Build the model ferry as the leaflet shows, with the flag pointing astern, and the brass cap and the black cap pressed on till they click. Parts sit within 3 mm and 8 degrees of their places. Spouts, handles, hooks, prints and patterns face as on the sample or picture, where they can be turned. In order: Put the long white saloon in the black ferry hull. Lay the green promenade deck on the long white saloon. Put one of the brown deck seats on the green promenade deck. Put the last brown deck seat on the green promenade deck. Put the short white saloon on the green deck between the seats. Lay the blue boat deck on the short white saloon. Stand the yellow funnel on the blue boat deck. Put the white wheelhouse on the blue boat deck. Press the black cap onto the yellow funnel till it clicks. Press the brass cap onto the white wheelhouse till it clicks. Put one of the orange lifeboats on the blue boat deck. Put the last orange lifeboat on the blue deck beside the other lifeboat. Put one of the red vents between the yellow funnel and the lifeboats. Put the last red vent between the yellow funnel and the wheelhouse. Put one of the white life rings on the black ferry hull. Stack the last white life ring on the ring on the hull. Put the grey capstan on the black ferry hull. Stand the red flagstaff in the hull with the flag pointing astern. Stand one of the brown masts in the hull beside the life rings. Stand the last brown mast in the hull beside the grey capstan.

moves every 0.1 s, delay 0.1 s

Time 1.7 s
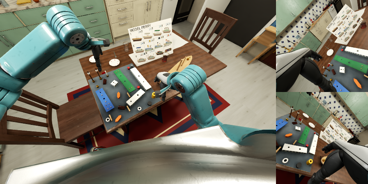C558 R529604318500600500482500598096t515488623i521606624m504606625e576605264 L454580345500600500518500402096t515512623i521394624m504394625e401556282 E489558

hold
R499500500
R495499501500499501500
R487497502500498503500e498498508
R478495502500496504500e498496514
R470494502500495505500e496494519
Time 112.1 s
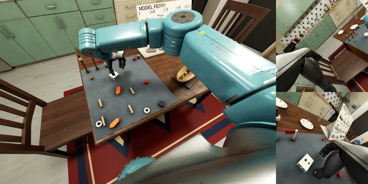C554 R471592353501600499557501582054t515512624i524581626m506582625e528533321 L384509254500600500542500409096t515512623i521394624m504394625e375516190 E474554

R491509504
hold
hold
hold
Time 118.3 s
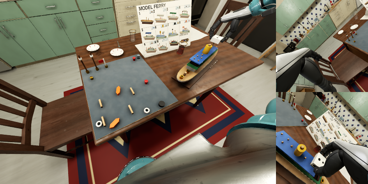C554 R608564382500600500434500575039t515520624i524574625m506574625e616531298 L384509254500600500542500409096t515512623i521394624m504394625e375516190 E474554

R500506500
R500507500
R500508500
R500508500
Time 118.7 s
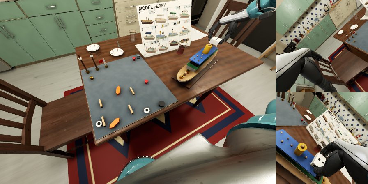C554 R608566382499600500434499575039t515520624i524574625m506574625e616531298 L384509254500600500542500409096t515512623i521394624m504394625e375516190 E474554

R500509500
R500509500
R500509500
R500509500
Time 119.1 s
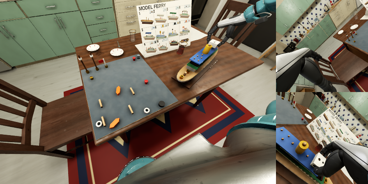C554 R608570382499600500434499575039t515520624i524574625m506574625e616533297 L384509254500600500542500409096t515512623i521394624m504394625e375516190 E474554

R500509500
R500505500
hold
hold
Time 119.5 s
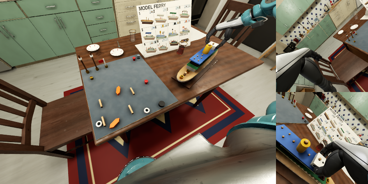C554 R608572382499600500434499575039t515520624i524574625m506574625e617533297 L384509254500600500542500409096t515512623i521394624m504394625e375516190 E474554

Rt501510499i499494499m500495499
Rt501500500i500499500m500499500
Rt500499500i500501500m500501500
Rt500499500i500502500m500502500
Rt500499500i500503500m500503500
Rt500498500i500503500m500503500
Rt500497500i500503500m500503500
hold
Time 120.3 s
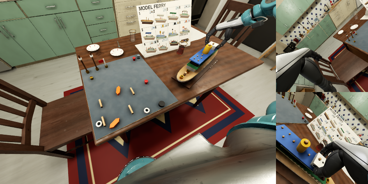C554 R608572382499600500434499575048t515515624i524578625m506579625e617533296 L384509254500600500542500409096t515512623i521394624m504394625e375516190 E474554

hold
hold
R499492499
R499479499
R491472491500496500500t500502500i500499500m500499500
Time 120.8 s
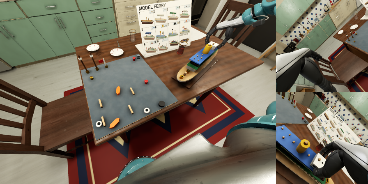C554 R608570382499600500434500575049t515515624i524579625m506579625e617533296 L384509254500600500542500409096t515512623i521394624m504394625e374516190 E474554

R477475478500489500500t500507499i500497499m500497499
R467482467500484500500t500503500i500498500m500498500
R463486463499482500500t500505500i500498500m500498500
R462489462499481500500t501510499i499494500m500494499
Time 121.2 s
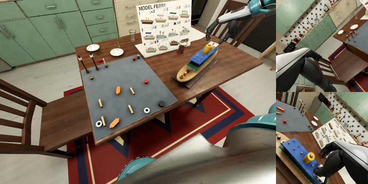C554 R596560371500600500421500561043t515519624i524577625m506577625e621533291 L384509254500600500542500409096t515512623i521394624m504394625e374516190 E474554

R461491461499480501500t500501500i500499500m500499500
R461493460500480501500t500497500
R461495460500481501500m500502501
R460496460499481500500i500501500
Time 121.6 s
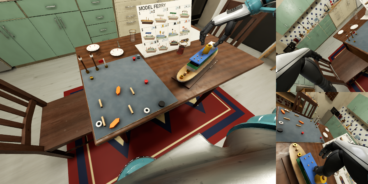C554 R580557355500600501407500538040t515520624i524575625m506575625e624534285 L384509254500600500542500409096t515512623i521394624m504394625e374516190 E474554

R460498461499481500500
R460501461499480501500
R461504461499480501500
R461509461499481501500
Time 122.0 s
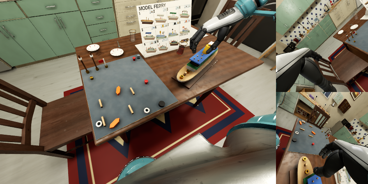C554 R564557339500600501401500511042t515519624i524575625m506576626e624534284 L384509254500600500542500409096t515512623i521394624m504394625e374516190 E474554

R462515462499481501500
R464521464499481501500
R466528466499481500500
R469533469499481500500
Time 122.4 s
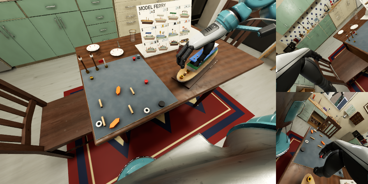C554 R548565324501600500401501484042t515519624i524575625m506576626e623534286 L384509254500600500542500409096t515512623i521394624m504394625e374516190 E474554

R472538472500481501500
R474541474500481501500
R475543475500481501500
R477540477500482500500e486502522
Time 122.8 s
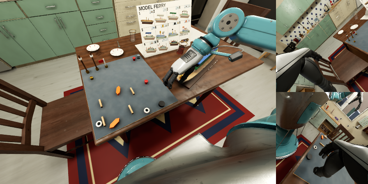C554 R538580314500600500408500461042t515519624i524575625m506576626e621535290 L384509254500600500542500409096t515512623i521394624m504394625e374516190 E474554

R480536479500484500500e484501522
R484530484500488500500e485501519
R490526490500492501500
R495518495500496501500
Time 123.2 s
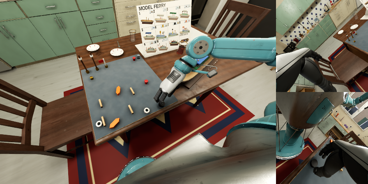C554 R531594306500600500418500443042t515519624i524575625m506576626e615536299 L384509254500600500542500409096t515512623i521394624m504394625e375516190 E474554

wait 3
R500500500
hold
hold
R500504500
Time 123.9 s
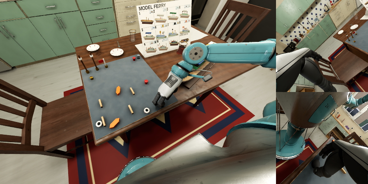C554 R530597306500600500419500441042t515519624i524575625m506576626e614537301 L384509254500600500542500409096t515512623i521394624m504394625e375516190 E474554

R500509500
R500510500
R500509500t500502500i500498500m500497500
R500508500t500505500i500496500m500495500
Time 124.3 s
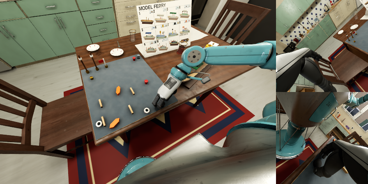C554 R530601306500600500419500441041t515519624i524575625m506575626e613538301 L384509254500600500542500409096t515512623i521394624m504394625e375516190 E474554

R500508500i500496500m500495500
Ri500496500m500495500
R500502500t500503500i500496500m500495500
Rt500503500i500496500m500495500
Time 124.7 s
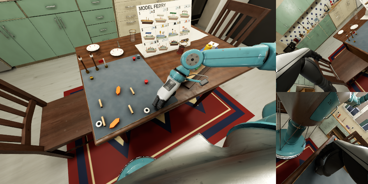C554 R530603306500600500419500441031t515524624i524570625m506569626e613538301 L384509254500600500542500409096t515512623i521394624m504394625e375516190 E474554

Rt500503500i500496500m500494500
Rt500503500i500496500m500494499
Rt500499500i500496500m500500499
Ri500496500
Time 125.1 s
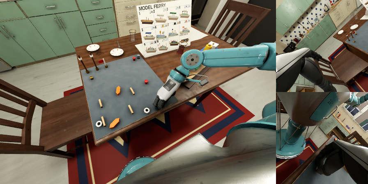C554 R530603306500600500419500441026t515524624i524565625m506565626e613538301 L384509254500600500542500409096t515512623i521394624m504394625e375516190 E474554

Ri500496500
Rt500503500i500500499m500499500
Rt500507499i500499499m500497499
hold
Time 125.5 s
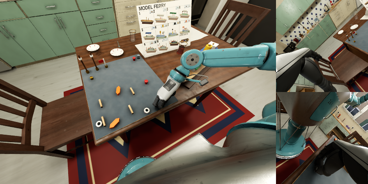C554 R530603306500600500419500441025t515525624i524564625m506566625e613538301 L384509254500600500542500409096t515512623i521394624m504394625e375516190 E474554

R501491501
R501476501i499498500
R508466508500503500500t501506499i499497500m500496500
R518466519500510500500t501508498i499496499m500496499
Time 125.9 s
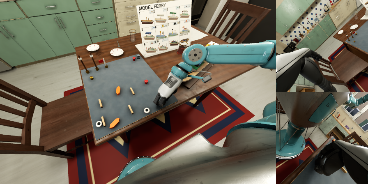C554 R530597306500600500419500441024t515525624i524564625m506565625e614537300 L384509254500600500542500409096t515512623i521394624m504394625e375516190 E474554

R528471528499516500500t501509498m500495499
R532476532499519500500t501510498i499495499m500495498
R533479534500520499500t501511498m500494498
R533480535500521499500
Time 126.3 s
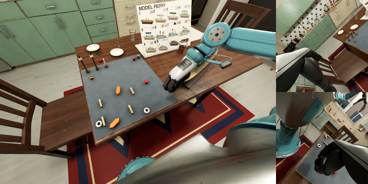C554 R542585318499600500408499461023t516526624i523564625m506565625e620536291 L384509254500600500542500409096t515512623i521394624m504394625e374516190 E474554

R534480535500521500500
R534480535500521500500
R534479534500520499500
R534479535500520499500
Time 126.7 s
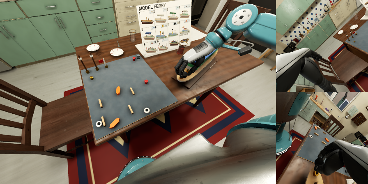C554 R556577332499600499400499491023t516526624i523564626m506565625e624536284 L384509254500600500542500409096t515512623i521394624m504394625e374516190 E474554

R533480535500520500500
R533480535500521500500
R534479534500521499500
R534479534500520499500
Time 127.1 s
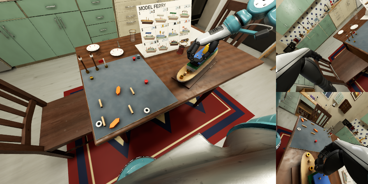C554 R570568346499600499402499520023t516526624i523564626m506565625e625535283 L384509254500600500542500409096t515512623i521394624m504394625e374516190 E474554

R533480535500520499500
R533480535500520500500
R532481533500520500500
R530482531501518499500
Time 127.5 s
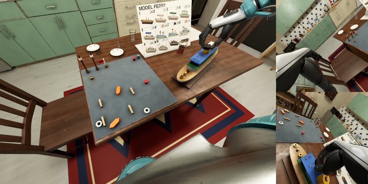C554 R586559362498600498414499550023t516526624i523564626m506565625e622533288 L384509254500600500542500409096t515512623i521394624m504394625e375516190 E474554

R523492524501514499500
R514506515500508499500
R507513507t500510497i500495498
hold
